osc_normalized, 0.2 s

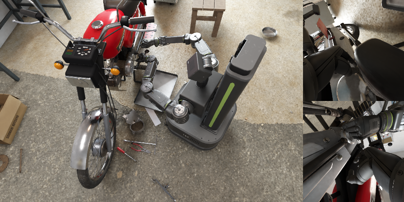R 704 -229 376, 93 28 22, -30 95 7, 14, tips 14 21 90, 14 58 92, 6 37 62, -9 34 55, -18 33 50. L 672 -117 281, 80 48 -36, -43 88 21, 0, tips 12 -30 104, 14 -47 105, 5 -37 55, -8 -36 48, -18 -34 44. Base. Camera -116 663 1551, 32 -36 -88, -83 -56 -7

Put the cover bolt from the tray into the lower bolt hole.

[0.000, 0.000, 0.000, 0.000, 0.000, 0.000, 0.66, 0.000, 0.000, 0.000, 0.000, 0.000, 0.000, 0.000, 0.000, 0.000, 0.000, 0.000, 0.000, 0.000, 0.000, 0.000, 0.002, 0.002, 0.000, 0.000, 0.000, 0.000, 1.00, 0.000, 0.000, 0.000, 0.000, 0.000, 0.000, 0.000, 0.000, 0.000, 0.000, 0.000, 0.000, 0.000, 0.000, 0.000, 0.000, 0.000, 0.000]
